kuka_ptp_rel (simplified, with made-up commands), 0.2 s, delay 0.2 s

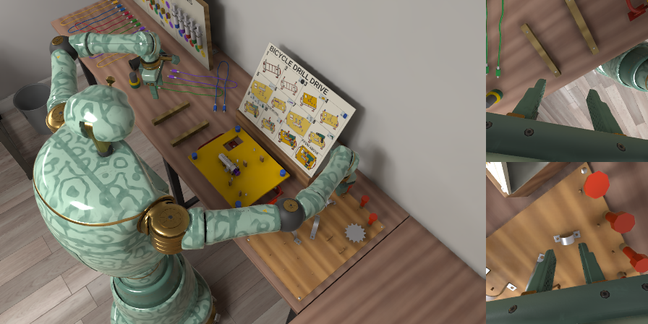R joints 86 38 -90 47 117 -97 -25, 603 -392 76, 0 0 -100, 90 -44 0, 34. L joints 103 66 -88 118 137 -119 42, 405 302 227, 0 0 -100, -78 -63 0, 60. Torso joints 363. Base. Camera -129 -698 1349, 39 40 -83, 72 -70 0

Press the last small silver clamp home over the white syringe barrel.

R: PTP_REL {A1 -2.23, A2 -1.63, A3 0.54, A4 -3.14, A5 -1.46, A6 2.53, A7 -2.54}
L: PTP_REL {A1 0.00, A2 0.05, A3 0.01, A4 0.03, A5 0.00, A6 0.01, A7 -0.02}
